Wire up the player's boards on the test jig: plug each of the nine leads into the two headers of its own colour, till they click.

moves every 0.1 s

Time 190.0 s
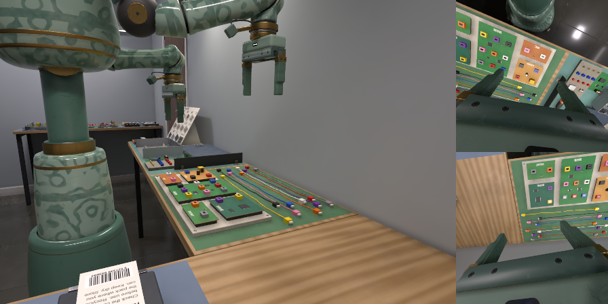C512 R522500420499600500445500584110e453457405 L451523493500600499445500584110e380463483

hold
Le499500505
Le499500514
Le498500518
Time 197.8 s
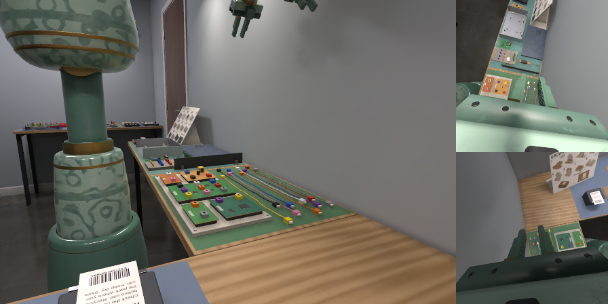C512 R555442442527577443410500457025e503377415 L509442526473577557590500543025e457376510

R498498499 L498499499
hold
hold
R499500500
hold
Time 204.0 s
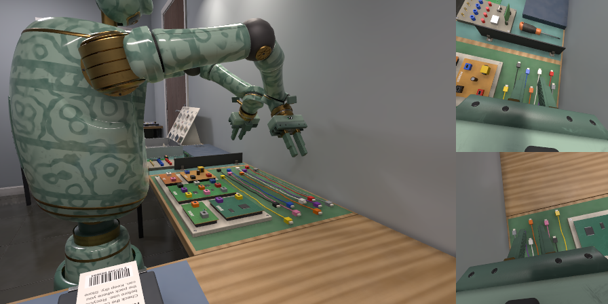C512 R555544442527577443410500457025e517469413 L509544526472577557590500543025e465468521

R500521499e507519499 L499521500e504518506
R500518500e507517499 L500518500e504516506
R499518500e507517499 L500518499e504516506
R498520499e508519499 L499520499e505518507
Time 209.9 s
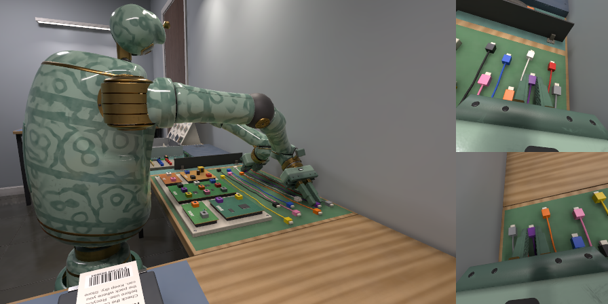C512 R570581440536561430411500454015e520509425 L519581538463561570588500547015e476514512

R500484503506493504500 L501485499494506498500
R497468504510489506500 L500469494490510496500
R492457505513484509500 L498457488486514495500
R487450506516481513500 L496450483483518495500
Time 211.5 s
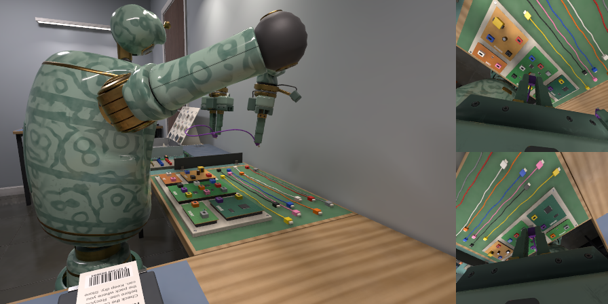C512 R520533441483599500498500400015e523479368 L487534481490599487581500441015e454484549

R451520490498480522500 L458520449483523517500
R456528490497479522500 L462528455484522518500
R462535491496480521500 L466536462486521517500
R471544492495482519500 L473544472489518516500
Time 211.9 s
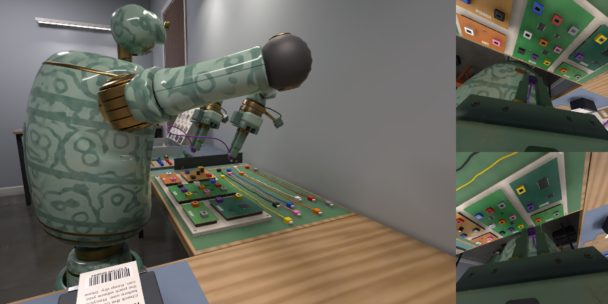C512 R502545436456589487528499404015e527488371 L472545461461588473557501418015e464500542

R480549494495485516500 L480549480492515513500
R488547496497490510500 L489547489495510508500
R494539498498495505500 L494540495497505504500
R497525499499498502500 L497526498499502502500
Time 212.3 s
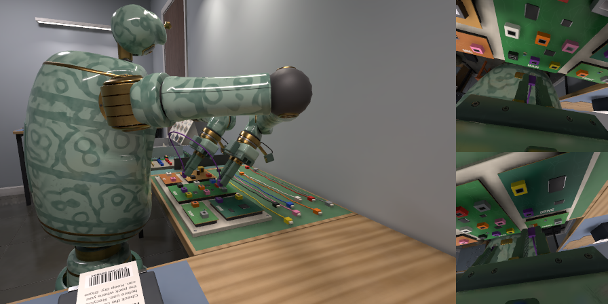C512 R496564434445579474543500410015e530500379 L466564456445579473544500410015e467515536

R499513500 L499514499
L500505500
R500501499
hold
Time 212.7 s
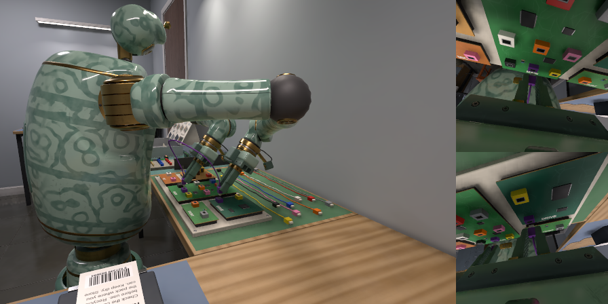C512 R496568434444579473543500410015e530502380 L466568456445579474543500410015e467517535

hold
R498503501 L499502500
R497505501500500499500 L498504500499501500500
R498505501 L498505500
R499504500 L499504500500500500500
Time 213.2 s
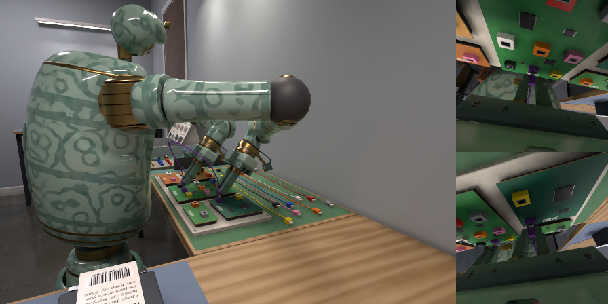C512 R495569434445579473543500410015e530503380 L466569456444579473543499409015e466518536

R499506500 L500506500
R499508500 L500508500
R500508500 L500508499
R500508500 L500508499
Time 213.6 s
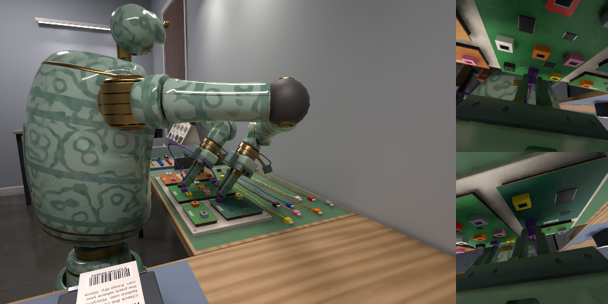C512 R496571434445579473543499410015e530504381 L466571456444578473543500410015e466518535

R499507499 L499508500
R499505498e500499498 L497508501
R499506498 L498510501
R499508499 L499510500
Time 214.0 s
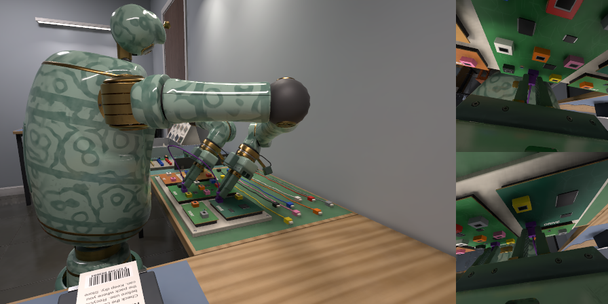C512 R496572434444579474543500410015e530504381 L466572456444578472543499410015e466519536

R499507499 L499507500
R499506499 L499506499
R499505499
hold
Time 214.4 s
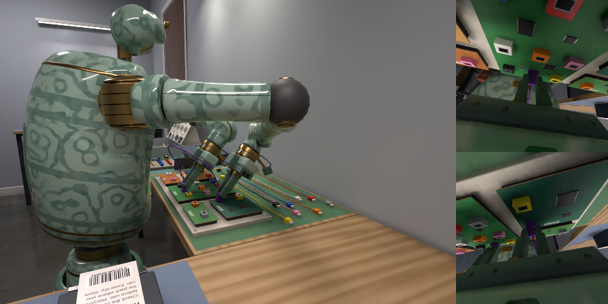C512 R496572434444579473543500410015e530504381 L466572456443578473543500410015e466519535

hold
L499508499
L499511499
hold
hold
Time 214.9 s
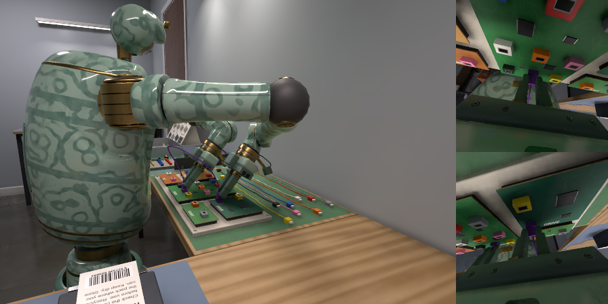C512 R496572434444579473543500410015e530504381 L466572456443577473543500410015e466519535

L499509499
L499507499
hold
L499506499
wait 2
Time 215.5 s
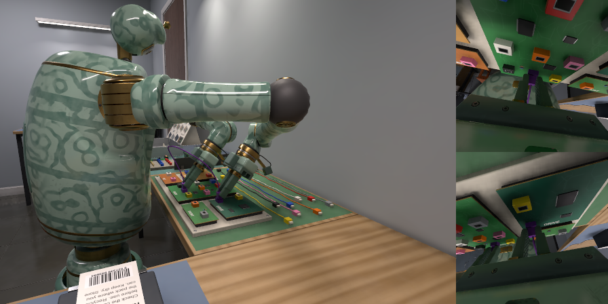C512 R496572434444579473543500410015e530504381 L466572456443578473543500410015e466519535

R499505499501500499510 L499506499500500499510
hold
R499503500500500499500
L499500500
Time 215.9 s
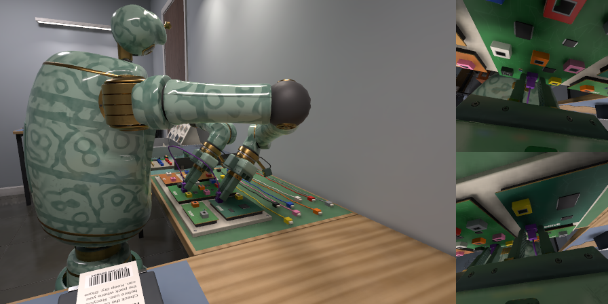C512 R495573434445579473543500410025e530504381 L466573455443578473543500410025e466520535

R501497501 L500497501
R503492501 L503493502
R507484503 L508485503
R513474505 L512475506
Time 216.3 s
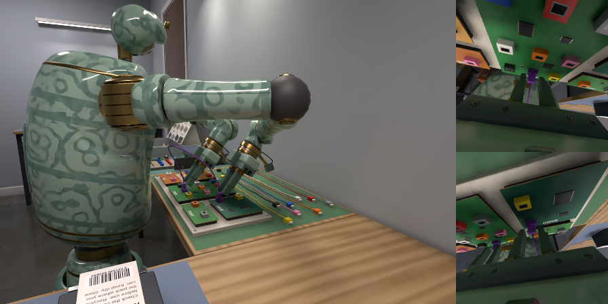C512 R498568435445579473543500410025e530502381 L468569457444578473543500410025e467518535

R519467506501502499500 L517468510501498498500
R523466507501504497500 L522466515502496497500
R526470507502508493500 L525470519504492494500
R528478507503513489500 L528477521506487490500
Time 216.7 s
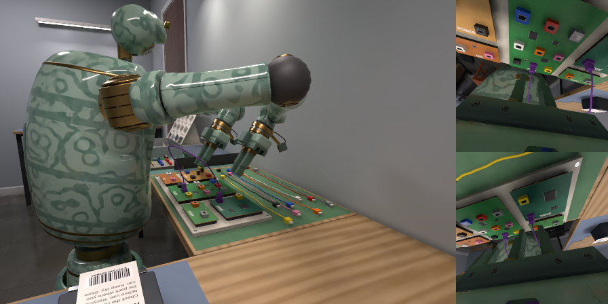C512 R508555438449584481535500406025e529494380 L478555464452583472551500414025e466507539

R530485506504517486500 L529485523508482488500
R531490506504520483500 L529490524510480486500
R532494506503521482500 L529493525512479486500e489487514
R532496505501521481500 L529495526513478487500e491487510
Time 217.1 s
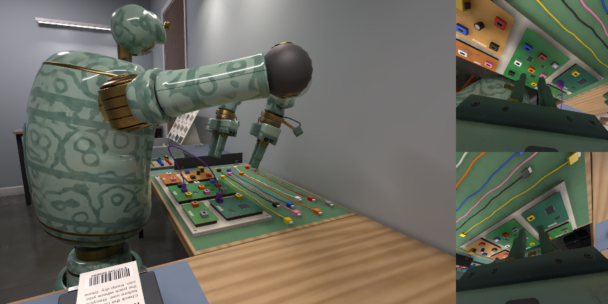C512 R522551441468595498506500400025e527490372 L490551475477594476574500433025e461500546

R533498503500521481500 L529497528514478488486
R533500502499520482500 L529499529515478489500
R532503500497520483500 L528502530516478490500
R532504500496520483500 L527503531517478491500
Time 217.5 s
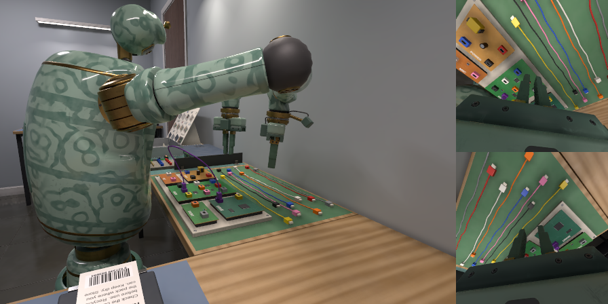C512 R536552442494600501475499403025e527487371 L503552488497600494592500461011e459493547

R532506499495520483500 L525505531518478493500
R531508497493521483500 L524507531518479495500
R530511496491521483500 L522509530519479496500
R529514495490521483500 L520511530519479497500
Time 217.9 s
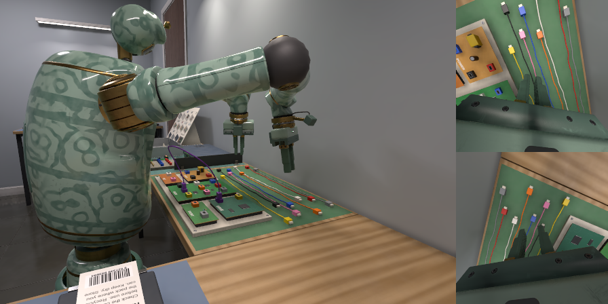C512 R549556441517598489447500415025e527486377 L512555501501598521600500492011e462488542

R526517494489521484500 L517515529518478499500
R522518492488521486500 L515518528518478501500
R519520491487521487500 L512522526519479502500
R516522491486520488500 L508525524519479503500
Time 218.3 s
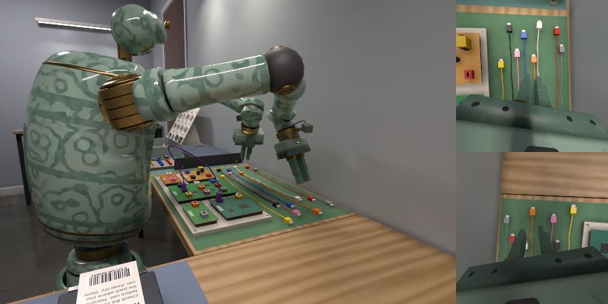C512 R558563439529590468426500433025e528488390 L518562512491590542598501521011e469490531

R511523491487518490500 L504526520516481504500
R508522491488516492500 L501525515513484504500
R505519492491512494500 L499520510510488503500
R502513495494507496500 L498514505506493502500
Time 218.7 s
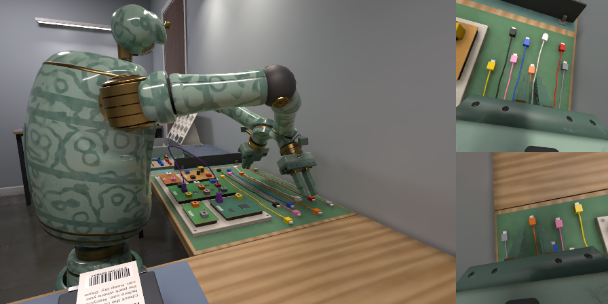C512 R563573435529579445411500454025e528495403 L519573519472579555589500545011e475499519

R500507497497503498500 L498507502503497501500
hold
R499500500500500500500
hold
hold
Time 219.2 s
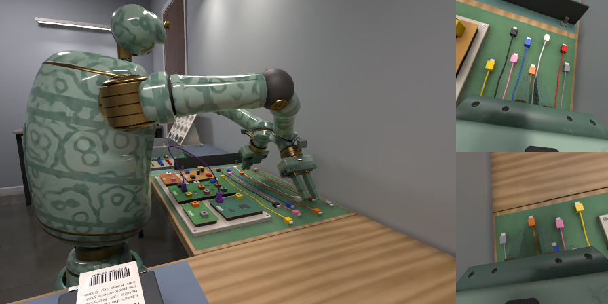C512 R563574434529577443411501455025e528496405 L519574520471577556589499547011e475501518

R502505493493500497500 L498510502501500501500
R505510487486500494500 L496519503503499502500
R506513486486500494500 L496520504504500502500
R505512489490500495500 L498513503504500502500
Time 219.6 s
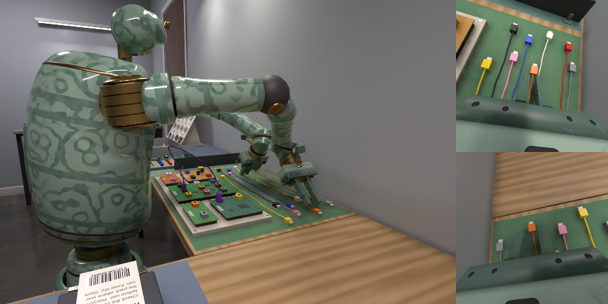C512 R565578430533566433411500455025e526500411 L518580521469575559588500547011e476506516

R503510492494500497500
R502508495 L499502500
R501505498
L499502500499500500511
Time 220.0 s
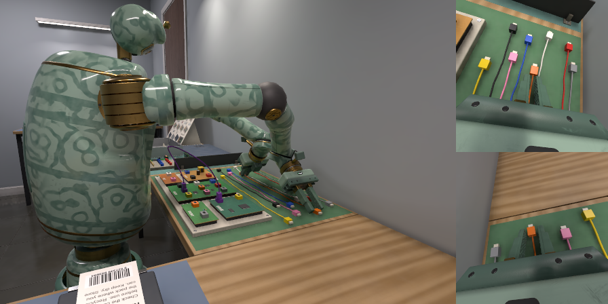C512 R566581428535562429411500455025e526503413 L517581521468573560588500547011e476507514

hold
hold
hold
L500502502500500501500
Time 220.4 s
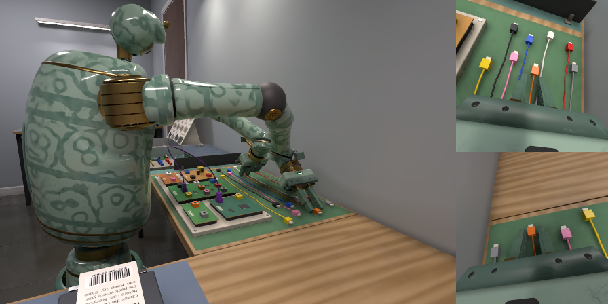C512 R566581428535561429411500455025e526503413 L517581521468573560588500547021e476507514

L499501506504500502500
L498501510508500504500
L496501513509500505500e501511493
L495501513509500505500
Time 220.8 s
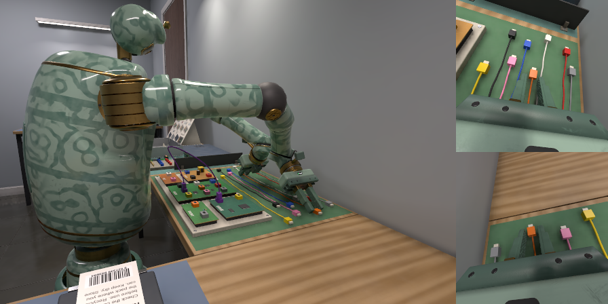C512 R566581428535561429411500455025e526503413 L516581523465566566588500547022e477510511

L496502509
R501502499500500500475 L498503504502500501478
hold
hold
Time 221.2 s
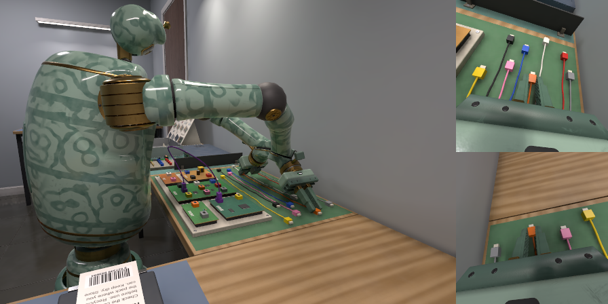C512 R566581428535561429411500455015e526503413 L516581525464562570589499546015e477511510

hold
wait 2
R500495500503497501500 L498496501497502500500
R499486502506494503500 L499488499494506499500
R497470504511489506500 L500472496489511497500
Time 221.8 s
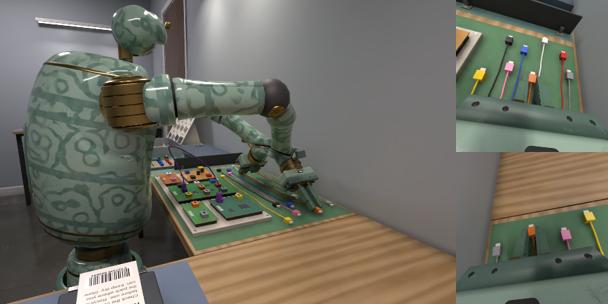C512 R566580428537563432412500453015e527500410 L516580525466564569590500544015e476507514

R494459506514484509500e503458458 L500459491485516495500
R490453507516481512500e499457451 L499453486481519495500
R486453508516480514500 L498453483479520496500
R483455508515479516500 L496454479479521498500
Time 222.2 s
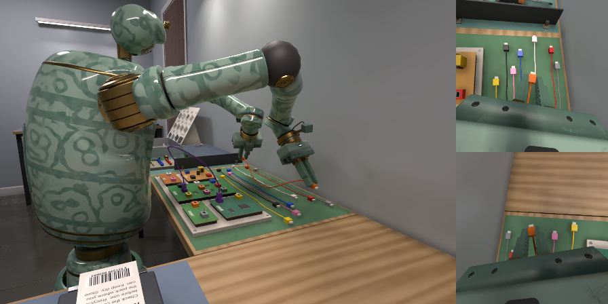C512 R562560432539583460429500430015e527483390 L516561520490583555599501517015e468488531

R478457506514479516500 L492456475479522499500
R473459505513480517500 L488460471478522501500
R468462505511480518500 L484463467478522503500
R463468504509480519500 L480468463479522505500
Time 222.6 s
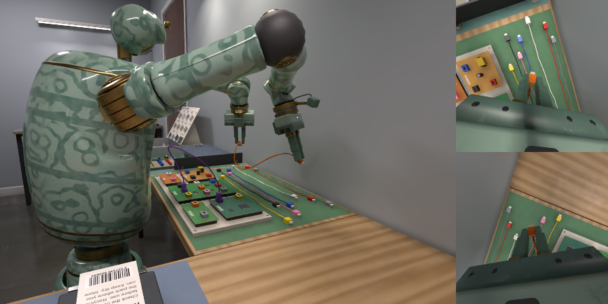C512 R551543434525596487453500412015e523476372 L512543508504596528599500484015e458480543

R458474502508480520500 L477473459479522506500
R454481500507480520500 L473480456479522508500
R452489499505480520500 L470488454480522510500
R451498498503481520500 L468497454481522512500
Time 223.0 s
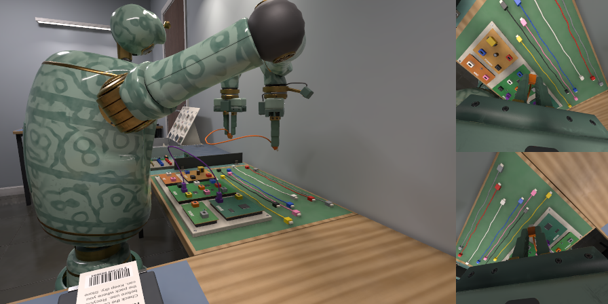C512 R532534434499600500481500402015e520476363 L501534490499600498588500453015e456482547

R451507497502481521500 L467505455481522514500
R452517496501480522500 L468513457483521515500
R455525495499480522500 L470520461484521515500
R461533495497480522500e511519515 L473528467485521516500
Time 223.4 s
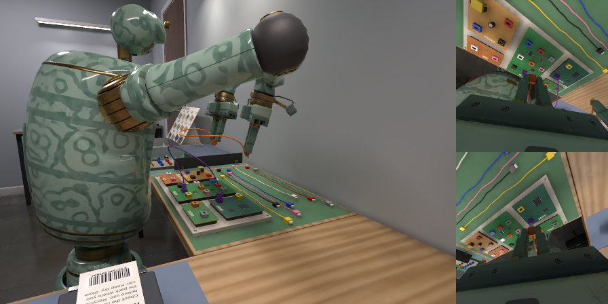C512 R513540432470595496511500401015e523482362 L488539472475594477569501428015e461492544

R467539495496479522500e513522521 L476534473487520517500
R473543494495481520500e513524524 L481537481490518515500
R477542492495484516500 L487537487492515512500
R476533492497489511500 L492532493495509508500
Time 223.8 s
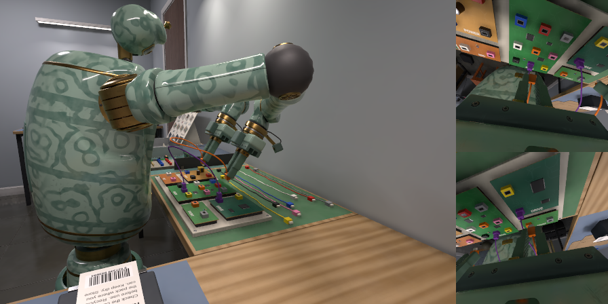C512 R501558429448582478538499407015e528491372 L480554463449581472547500412015e467506537

R472523492498494506500 L496526497498505504500
R467514492499497502500 L498519499
R464509493 L499515500
R467507497 L500513500
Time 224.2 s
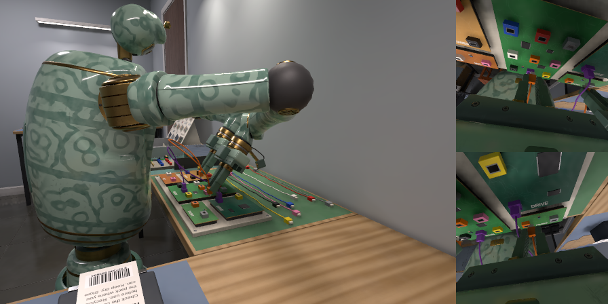C512 R487565426445579473544500410015e529498373 L479563462445579473543500410015e468511535

R472507500 L499513500
R482506501 L499510500
R490504502 L500506500
hold
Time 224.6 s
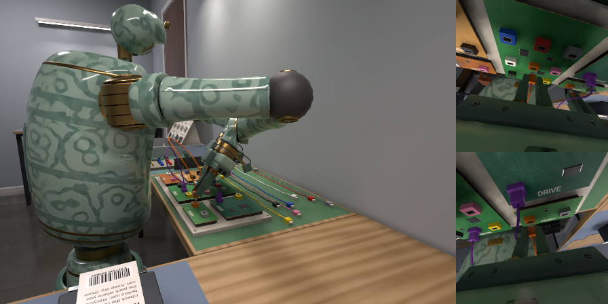C512 R479568426445579473543500410015e529501375 L479567462445579473543500410015e468514534

hold
L499500500
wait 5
R500500500
hold
hold
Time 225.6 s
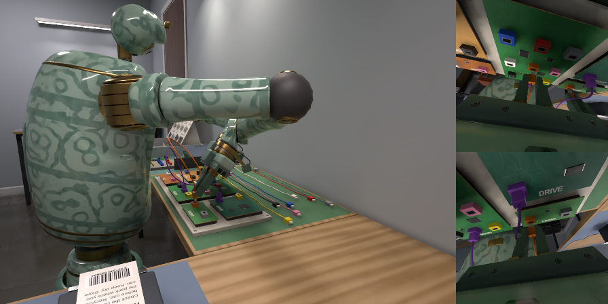C512 R479568426445579473543500410015e529501375 L479568462445579473543500410015e468514535

hold
R499501499 L500501500500501501500
R499503498 L500502500
R500504499500501500500 L500503500
R500504500 L500504500
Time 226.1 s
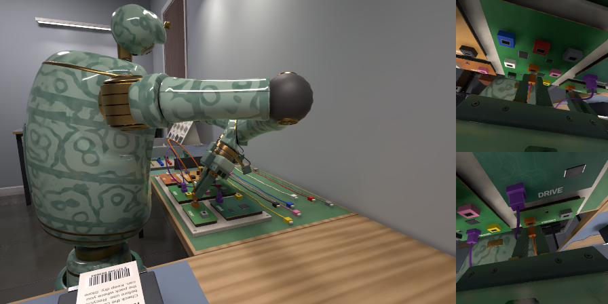C512 R479569425445579473543500410015e529502375 L479569462444578474543500410015e468514534

R499506500 L499506500
R499508500 L499508500
R499508500 L499508500
R499508500 L500508500
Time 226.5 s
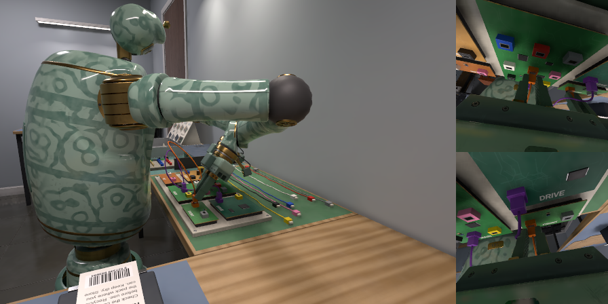C512 R479571426444579473543500410015e529503375 L480570462443578473543500410015e468515534

R499507499 L498509500
R499506497 L497510501
R499507498 L498512500
R499508498 L499510500
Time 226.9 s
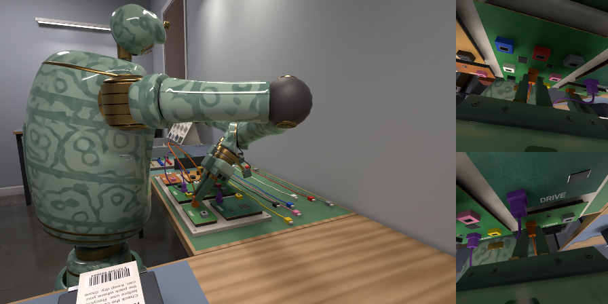C512 R479572426444578474543500410015e529503375 L480571462443578473543500410015e468516534

R499507499 L499507499
R499506499 L499506499
hold
hold
